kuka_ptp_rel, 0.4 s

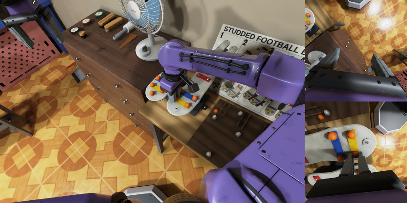R joints 98 66 69 110 -64 -91 27, 469 -294 167, 0 0 -100, -69 72 0, 17. L joints 140 -3 23 62 17 -97 51, 588 100 416, 0 0 -100, 0 100 0, 94. Torso joints 811. Base. Camera 111 -238 681, 56 5 -83, -10 -99 -13

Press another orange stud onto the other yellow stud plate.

R: PTP_REL {A1 -0.03, A2 0.00, A3 -0.01, A4 -0.07, A5 0.12, A6 0.03, A7 -0.14}
R: GRIP(27.8)
L: PTP_REL {A1 0.01, A2 0.03, A3 -0.01, A4 0.08, A5 -0.04, A6 0.09, A7 -0.05}
